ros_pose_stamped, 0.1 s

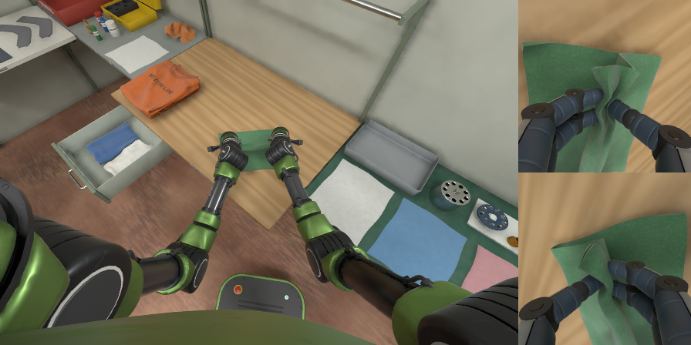R 695 10 888, 45 2 -89, -89 -4 -45, 2, tips 0 -9 143, 12 10 145, -12 10 145. L 646 207 887, 42 16 -89, 84 32 45, 4, tips 0 12 144, 12 -9 144, -12 -9 144. Base. Head 8 60. Camera 100 10 1679, 49 7 -87, 14 -99 0
right_pose: {position: {x: 0.6948, y: 0.0095, z: 0.8878}, orientation: {x: -0.703, y: 0.673, z: -0.157, w: 0.167}}
right_gripper: {position: 0.0020}
right_thumb: {thumb_x: 0.0000, thumb_y: -0.0092, thumb_z: 0.1432}
right_index: {index_x: 0.0115, index_y: 0.0103, index_z: 0.1452}
right_middle: {middle_x: -0.0115, middle_y: 0.0096, middle_z: 0.1449}
left_pose: {position: {x: 0.6461, y: 0.2065, z: 0.8867}, orientation: {x: 0.554, y: 0.800, z: 0.189, w: 0.132}}
left_gripper: {position: 0.0036}
left_thumb: {thumb_x: 0.0000, thumb_y: 0.0115, thumb_z: 0.1435}
left_index: {index_x: 0.0115, index_y: -0.0091, index_z: 0.1443}
left_middle: {middle_x: -0.0115, middle_y: -0.0092, middle_z: 0.1443}
base: {forward: 0.0000, left: 0.0000, turn_left: 0.000}
head: {pan: 0.139, tilt: 1.049}

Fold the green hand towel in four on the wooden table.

right_pose: {position: {x: 0.6788, y: 0.0064, z: 0.8678}, orientation: {x: -0.700, y: 0.670, z: -0.172, w: 0.179}}
right_gripper: {position: 0.0000}
right_thumb: {thumb_x: 0.0000, thumb_y: 0.0043, thumb_z: 0.1367}
right_index: {index_x: 0.0115, index_y: -0.0003, index_z: 0.1409}
right_middle: {middle_x: -0.0115, middle_y: -0.0006, middle_z: 0.1407}
left_pose: {position: {x: 0.6315, y: 0.2035, z: 0.8665}, orientation: {x: 0.551, y: 0.797, z: 0.203, w: 0.142}}
left_gripper: {position: 0.0000}
left_thumb: {thumb_x: 0.0000, thumb_y: -0.0030, thumb_z: 0.1366}
left_index: {index_x: 0.0115, index_y: -0.0001, index_z: 0.1409}
left_middle: {middle_x: -0.0115, middle_y: -0.0002, middle_z: 0.1409}
base: {forward: 0.0000, left: -0.0001, turn_left: 0.000}
head: {pan: 0.137, tilt: 1.049}
